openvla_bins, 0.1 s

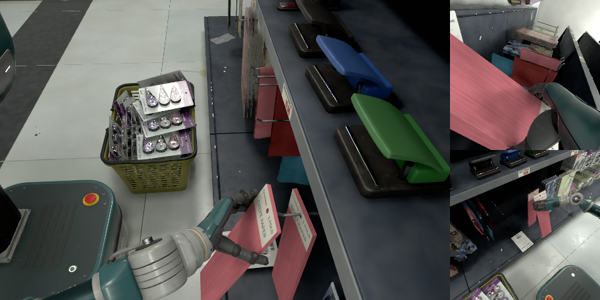R 63 156 645, 91 23 34, -10 -69 72, 96, tips 19 -10 123, 21 108 122, 4 102 124, -13 104 121, -30 104 102. Camera 963, 1 -71 -70

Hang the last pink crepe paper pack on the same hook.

130 129 130 128 128 128 228 128 128 128 128 128 128 128 128 128 128 128 128 128 128 128
